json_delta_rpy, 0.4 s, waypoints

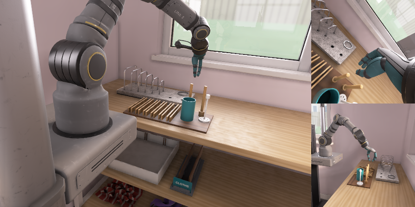R 563 -175 189, 0 0 -100, 100 1 0, 13, tips 12 26 105, 18 52 106, 4 52 105. Base. Camera -326 -351 388, 87 34 -37, 39 -92 6

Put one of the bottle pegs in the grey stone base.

{"arm": {"position": {"x": 2.6, "y": -1.1, "z": -2.0}, "rotation": {"roll": 0.2, "pitch": 0.0, "yaw": 0.4}, "grip": 0.15, "thumb": {"thumb_x": -0.1, "thumb_y": 0.1, "thumb_z": 0.0}, "index": {"index_x": 0.0, "index_y": -0.1, "index_z": 0.0}, "middle": {"middle_x": 0.0, "middle_y": -0.6, "middle_z": -0.7}}, "base": {"forward": -20.7, "left": 8.1, "turn_left": 0.0}}
